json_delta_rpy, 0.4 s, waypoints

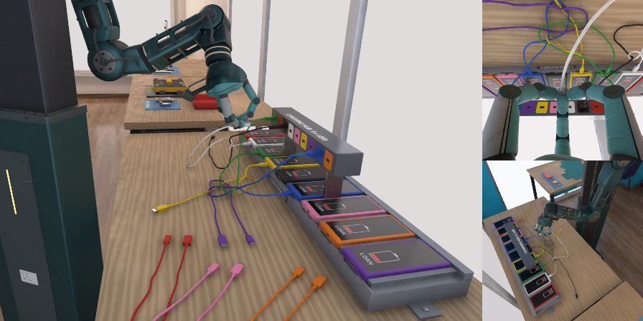R 134 -400 176, 21 -38 -90, 98 2 22, 7, tips 0 -17 137, 15 9 137, 2 -1 131. Base. Camera -693 -624 412, 90 25 -36, 28 -96 4

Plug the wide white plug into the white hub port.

{"arm": {"position": {"x": 31.7, "y": -68.4, "z": 19.5}, "rotation": {"roll": 1.9, "pitch": 1.3, "yaw": 1.5}, "grip": 0.00, "thumb": {"thumb_x": 0.0, "thumb_y": 8.1, "thumb_z": -5.8}, "index": {"index_x": -10.1, "index_y": -5.0, "index_z": -7.1}, "middle": {"middle_x": -1.1, "middle_y": 0.5, "middle_z": 0.4}}}
